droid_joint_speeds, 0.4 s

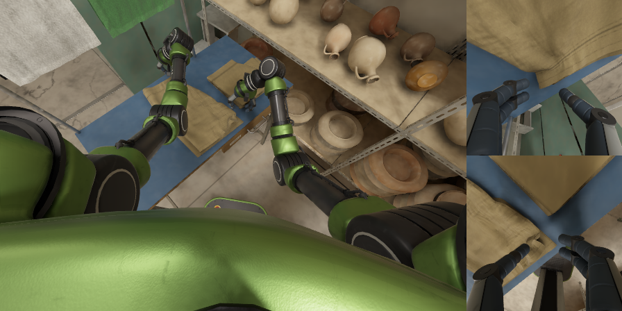R joints -19 28 85 48 -98 111, 578 55 881, 0 15 -99, 18 -97 -14, 45, tips 0 -32 146, 12 30 147, -12 31 147. L joints 8 42 57 -49 -86 -85, 739 426 870, 24 20 -95, -19 97 15, 46, tips 0 32 146, 12 -31 146, -12 -31 147. Torso joints 570. Base. Camera 90 10 1549, 35 6 -94, 16 -99 0

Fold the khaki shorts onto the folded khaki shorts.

[-0.16, 0.02, 0.18, -0.33, 0.07, 0.43, 0.54, 0.000, -0.011, 0.000, 0.000, 0.012, 0.000, 0.000, 0.012, 0.000, 0.00, -0.05, 0.33, 0.14, -0.07, -0.50, 0.54, 0.000, 0.012, 0.000, 0.000, -0.011, 0.000, 0.000, -0.014, 0.000, 0.000, 0.000, 0.000, 0.000]
